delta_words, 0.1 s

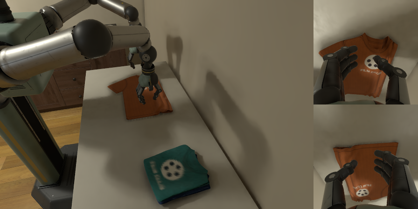R -44 559 723, -2 100 -1, -97 -2 -24, 41, tips 0 -30 145, 23 29 146, 0 29 146, -23 28 146. L -130 559 1085, -2 100 0, 97 2 23, 40, tips 0 29 145, 23 -28 146, 0 -28 146, -23 -28 146. Base. Camera 666, -1 64 77, 100 1 0

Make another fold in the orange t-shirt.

R left 13 down 8 near 1 tipaway 0 close 1t500500500i500499499m500500500r500500500 L left 12 down 8 near 4 tipaway 0 open 1t500500500i500500500m500500500r500500500 B500500500
